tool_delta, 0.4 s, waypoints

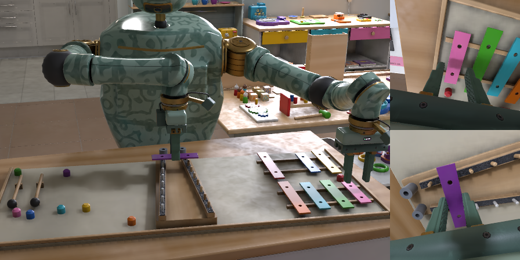R -48 516 1227, 0 100 0, 13 0 -99, 26. L 386 539 1140, 0 100 2, -99 0 -16, 36. Base. Camera 1456, 0 35 94, 100 0 0

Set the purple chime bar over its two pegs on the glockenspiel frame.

R500500502500501500488 L500500500
